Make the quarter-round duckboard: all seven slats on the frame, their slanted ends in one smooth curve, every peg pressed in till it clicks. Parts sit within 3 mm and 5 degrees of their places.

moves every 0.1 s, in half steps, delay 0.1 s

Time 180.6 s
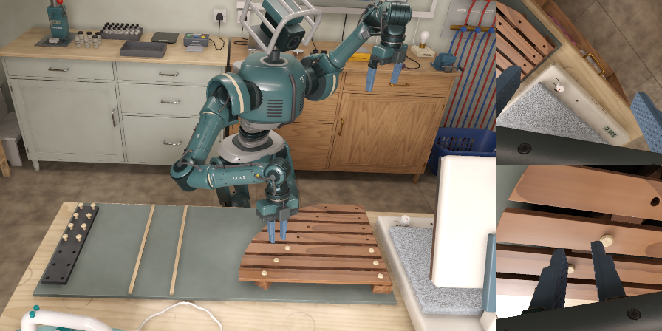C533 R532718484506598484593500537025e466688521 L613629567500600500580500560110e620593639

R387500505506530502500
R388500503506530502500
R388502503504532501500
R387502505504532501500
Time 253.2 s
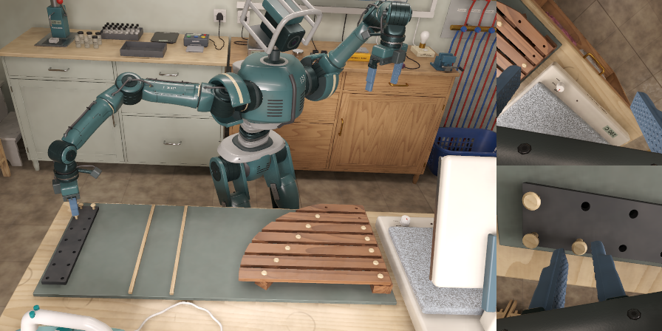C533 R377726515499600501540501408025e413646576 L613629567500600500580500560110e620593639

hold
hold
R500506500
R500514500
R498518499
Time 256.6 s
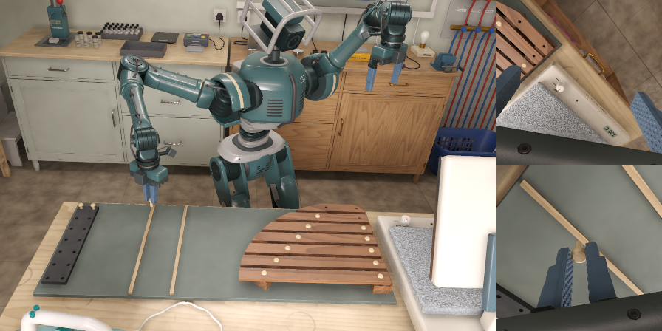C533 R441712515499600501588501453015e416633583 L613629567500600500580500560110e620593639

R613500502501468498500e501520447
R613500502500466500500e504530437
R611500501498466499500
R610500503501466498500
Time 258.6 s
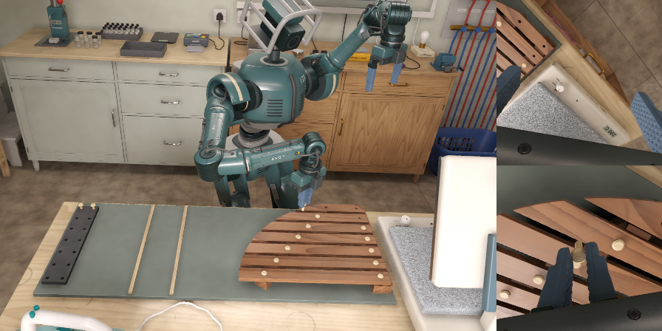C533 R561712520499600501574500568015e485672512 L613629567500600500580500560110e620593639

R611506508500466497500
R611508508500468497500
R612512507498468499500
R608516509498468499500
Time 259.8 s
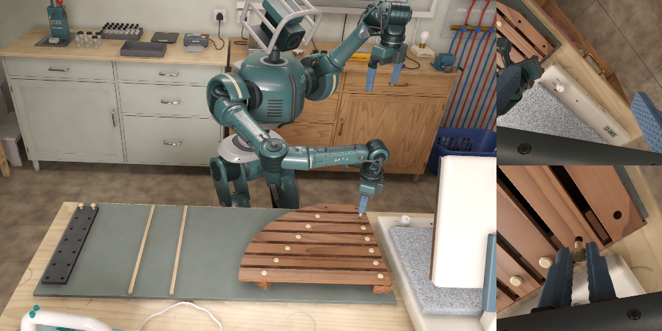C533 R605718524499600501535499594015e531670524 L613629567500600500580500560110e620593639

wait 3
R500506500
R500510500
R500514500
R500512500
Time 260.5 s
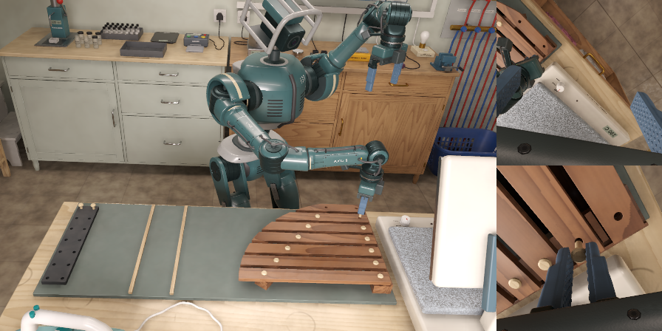C533 R605719524499600501535499594015e531671524 L613629567500600500580500560110e620593639

R500512500
R500510500e498498499
hold
hold
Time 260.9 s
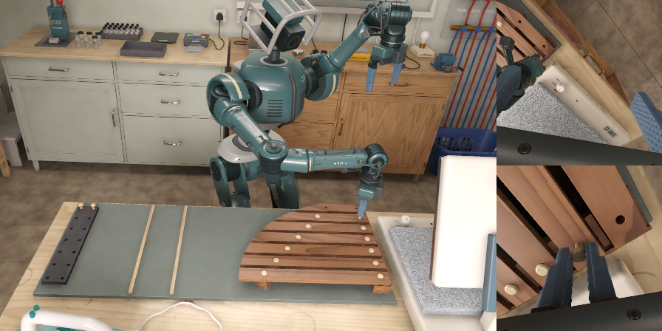C533 R605722524499600501535499594015e531672524 L613629567500600500580500560110e620593639

hold
R500506500
R500510500
R500514500
R500514500500500500510
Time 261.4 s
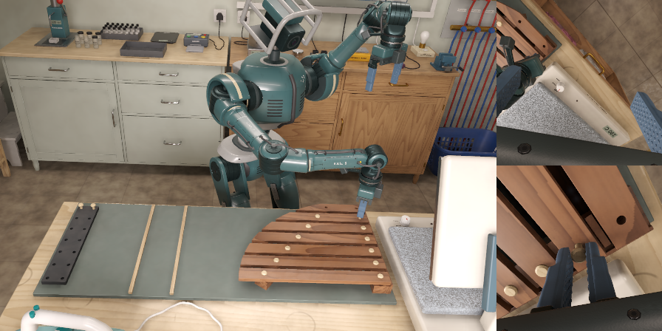C533 R605723524500600501535499594015e530672524 L613629567500600500580500560110e620593639

hold
hold
hold
hold
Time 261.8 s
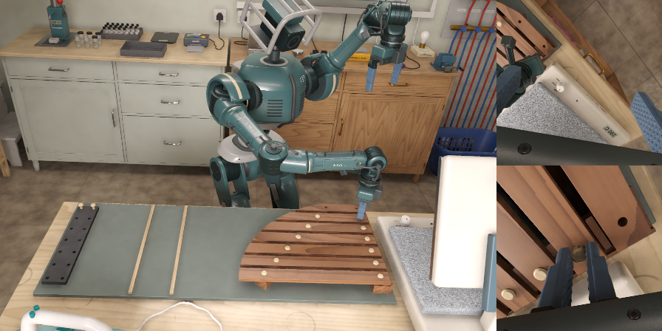C533 R605724524500600501535499594015e530673525 L613629567500600500580500560110e620593639

hold
hold
hold
R500498500
R500486500
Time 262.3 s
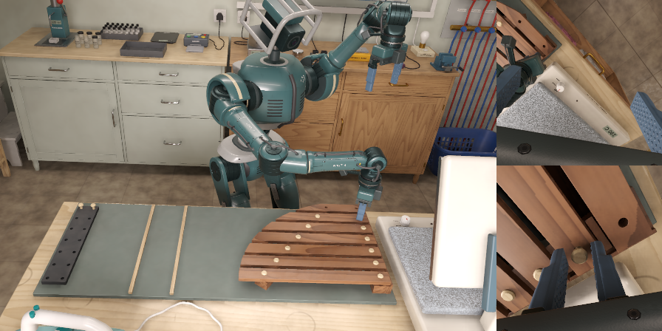C533 R605724524500600501535499594025e530673525 L613629567500600500580500560110e620593639

R500476497
R494480485
R490492474
R493504479
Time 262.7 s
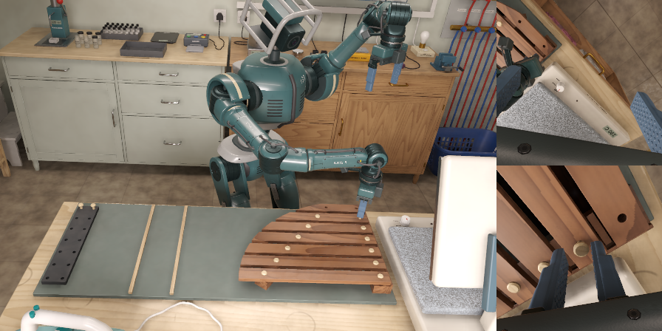C533 R605721523500600501535499594025e530671524 L613629568500600500580500560110e620593639

R497512490
R500522500
R500528500
R500534500
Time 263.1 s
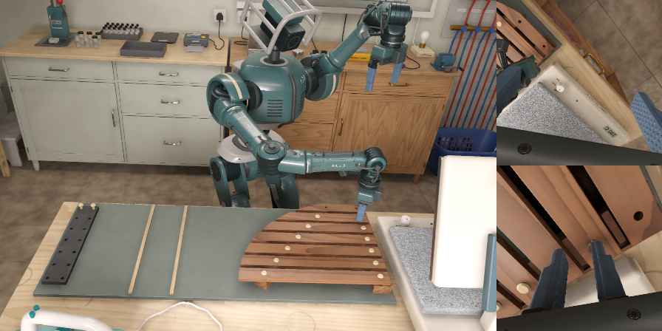C533 R604723520500600501535499593024e529672524 L613629568500600500580500560110e620593639

R500542500
R500534500
hold
hold
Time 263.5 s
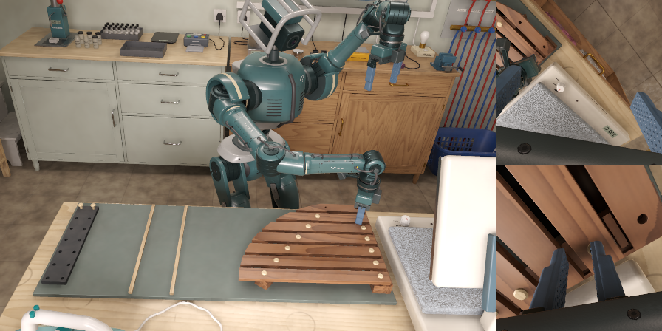C533 R604725520501600502535498594024e529674524 L612629568500600500580500560110e620593639

R500508500
R494486501
R472470500499508502500
R443462498497518500500e446488468
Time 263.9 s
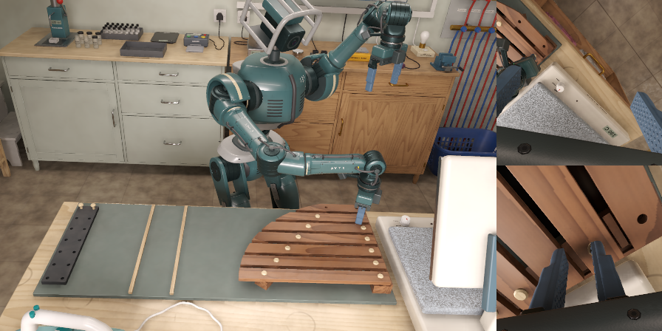C533 R604724520499600502535498594025e529673524 L613629567500600500580500560110e620594639

R416472497498528499500e420494460
R398484496500532500500
R390494494502534501500
R386498496502536501500
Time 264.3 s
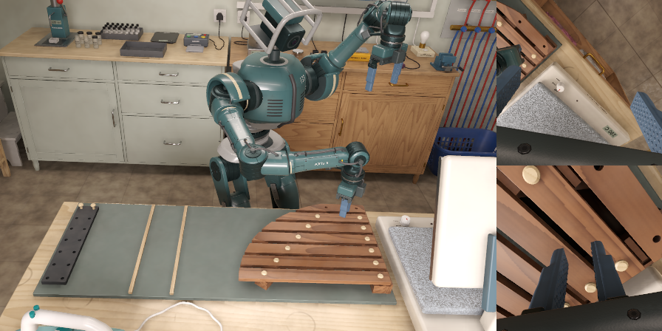C533 R588718519500600501551499586025e513673516 L613629567500600500580500560110e620593639

R387500498502536501500
R387500498502536501500
R387500498502536501500
R386500499502536501500
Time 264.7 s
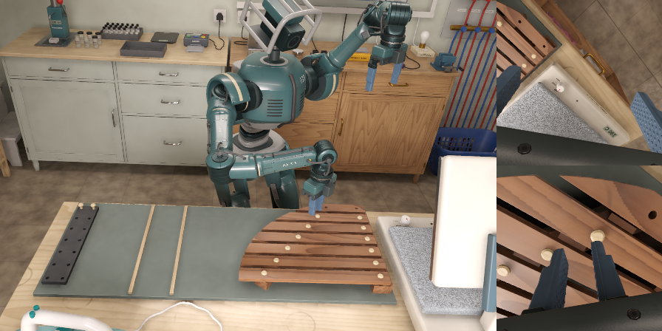C533 R564718519500600501572499570025e490675513 L613629567500600500580500560110e620593639

R386502499500534503500
R386500499500534503500
R388500500502536501500
R389500502502536501500
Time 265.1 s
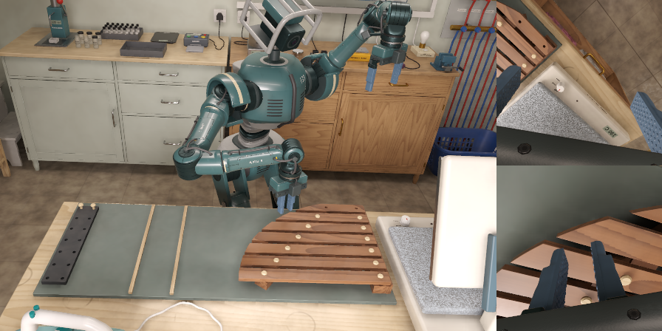C533 R540718518500600501587500549025e466674516 L613629567500600500580500560110e620593639

R389500502502536501500
R389500502500536500500
R389500502500534500500
R388500503502534501500
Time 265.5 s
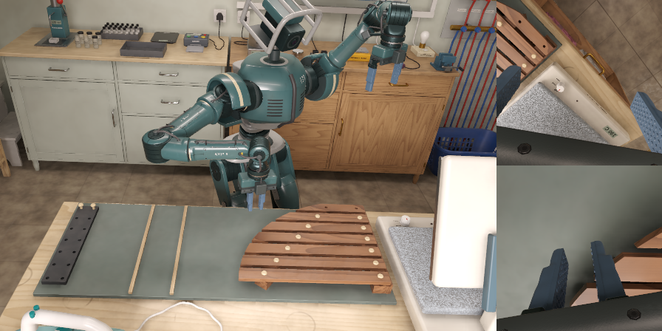C533 R516718519500600501597500524025e442666527 L613629567500600500580500560110e620593639

R388500503502536501500
R388500503500536500500e429436599
R388500503500534500500
R388500503500534500500
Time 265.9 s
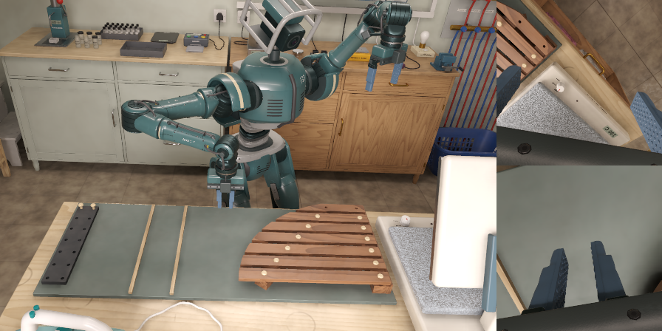C533 R493717519500600501600500499025e423652547 L613629567500600500580500560110e620593639

R388500506500536503500
R388500506500536503500
R388500506500534500500
R388500506500534500500
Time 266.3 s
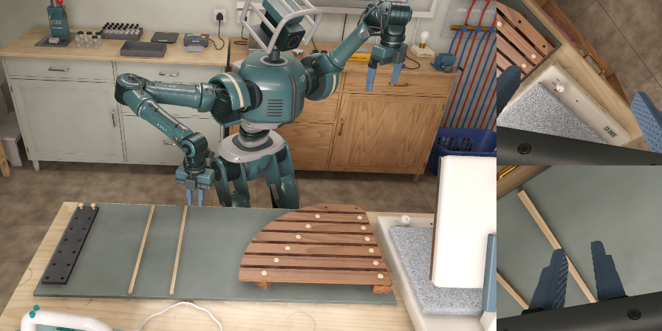C533 R469717521499600501596501473025e416641569 L613629567500600500580500560110e620593639

R388498506500536500500e495480577
R390500507500536500500e498488567
R390500507499534502500e501494554
R390500507500534503500
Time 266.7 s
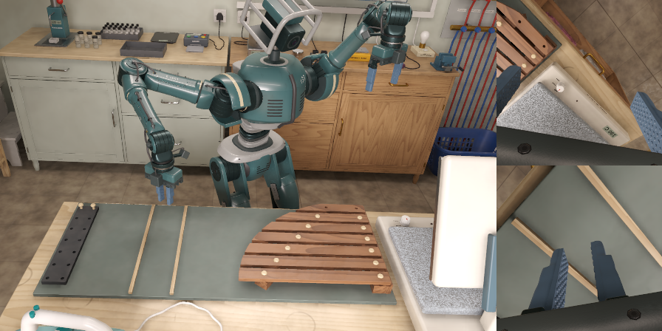C533 R445717522500600501586500449025e414636586 L613629567500600500580500560110e620593639

R389502509502534501500
R389504509500534500500
R390510510499534502500
R390516510500534503500
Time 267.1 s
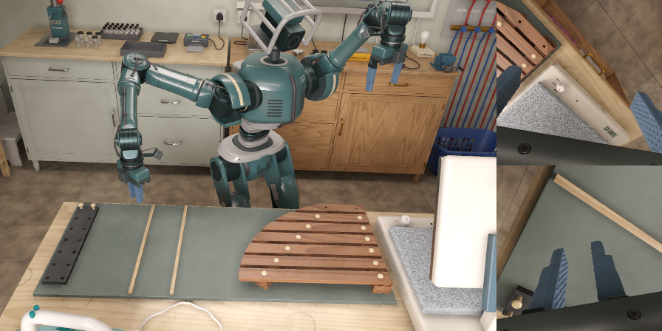C533 R421717524500600501571501430025e415635594 L613629567500600500580500560110e620593639

R392522511502534501500
R397526511500532500500
R414526509499528502500
R431522507499522502500
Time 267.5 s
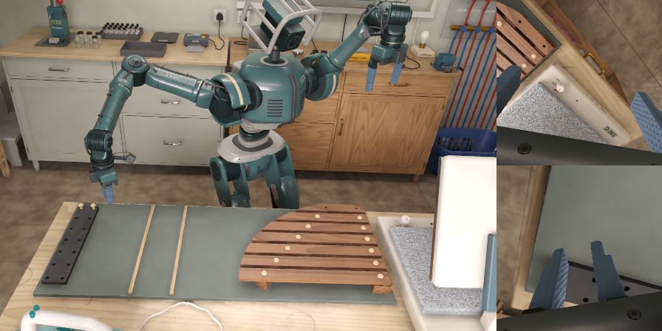C533 R399722527500600501551501414025e414638594 L613629567500600500580500560110e620593639

R453516504500514503500
R471510505502508501500
R486506502500504500500
R494502501
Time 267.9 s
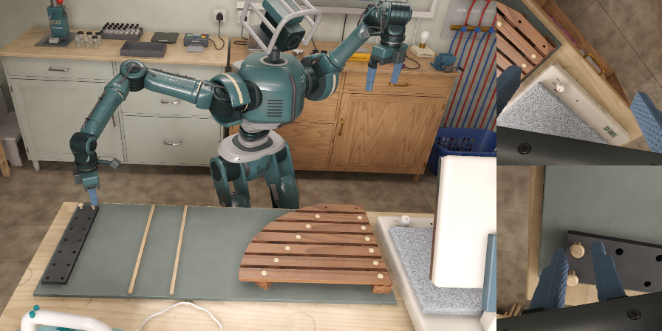C533 R388725528499600501541502409025e413641592 L613629567500600500580500560110e620593639

R498500499
R500500500
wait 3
R500508500
R500514500
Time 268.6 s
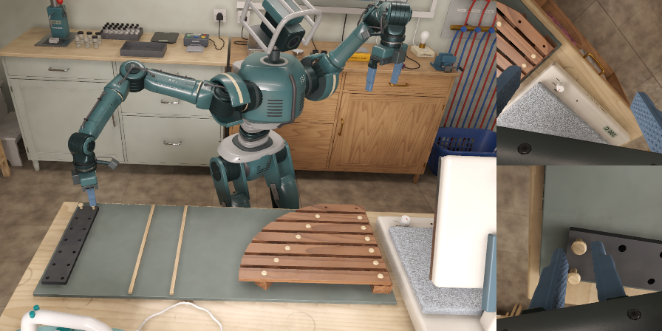C533 R387725528499600501540501408025e413641592 L613629567500600500580500560110e620593639

R500518500
R500516500
R500512500
R500506500
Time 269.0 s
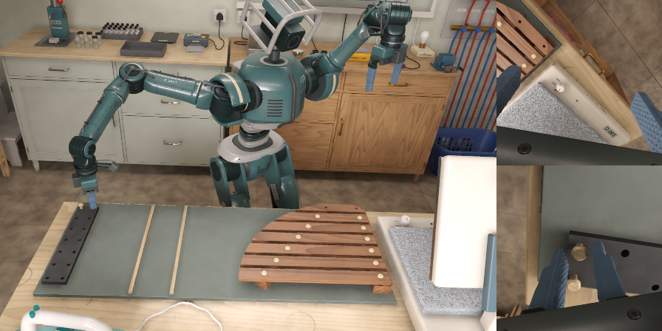C533 R387729528500600501540501409025e413643591 L613629567500600500580500560110e620593639

hold
R500502500
R500502500500502500475
hold
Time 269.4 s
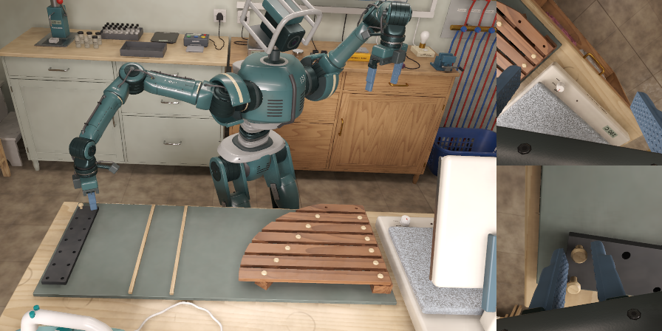C533 R387730528499600501540501408025e413643591 L613629567500600500580500560110e620593639

hold
hold
hold
hold
R500486500e501498508
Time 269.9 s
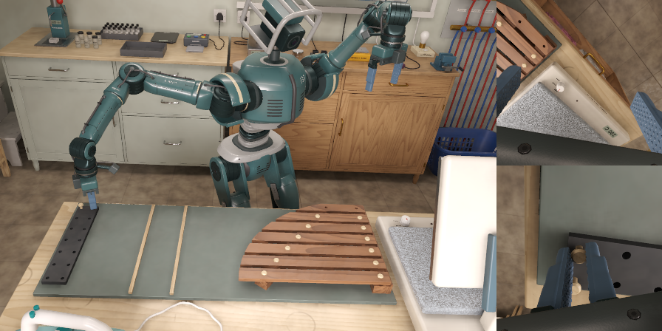C533 R387730528499600501539501408015e413643591 L613629567500600500580500560110e620593639

R500474500e501496511
R499464502
R501460498500498500500
R517450495500492500500
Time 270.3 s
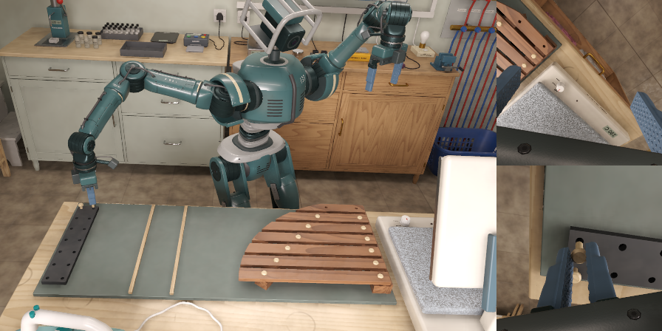C533 R387724528499600501540501408015e413642592 L613629567500600500580500560110e620593639

R537446491500486500500
R566450484500478500500
R590462479500470500500
R603476477501464498500
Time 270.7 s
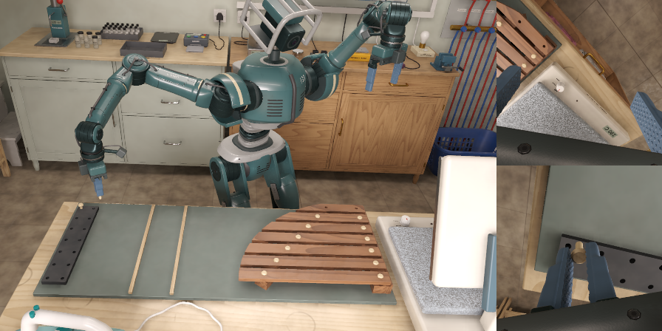C533 R397714525499600501551501414015e414637595 L613629568500600500580500560110e620593639

R604488478501462498500
R607496480501462498500
R606500482500464500500
R608500483500462500500
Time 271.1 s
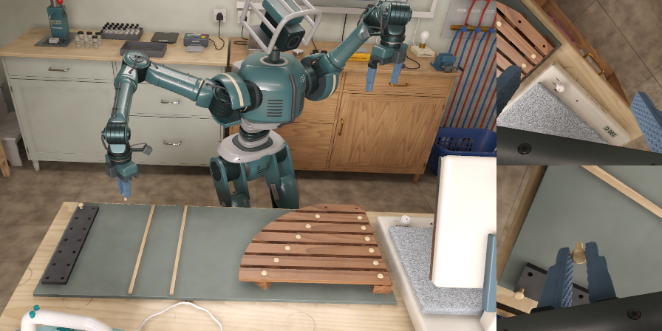C533 R419711521499600501572502431015e415633593 L613629567500600500580500560110e620593639

R606500485500462497500e497510465
R607500487500462497500e497514462
R606500489500464497500e498514455
R606500492500464500500e501514444
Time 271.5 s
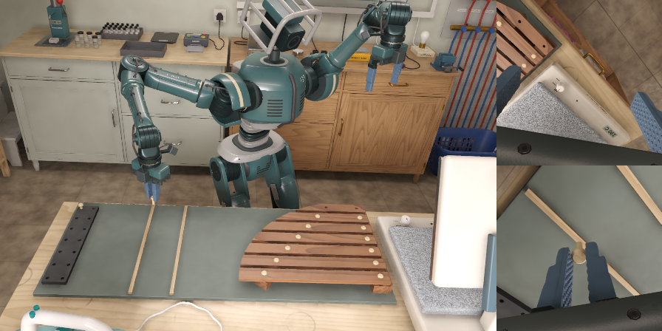C533 R442711518499600501589501454015e415634585 L613629567500600500580500560110e620593639

R605500493500462500500e503518438
R605500496500462500500e508522432
R606500497501462498500e510528426
R607500500501464498500e517536417
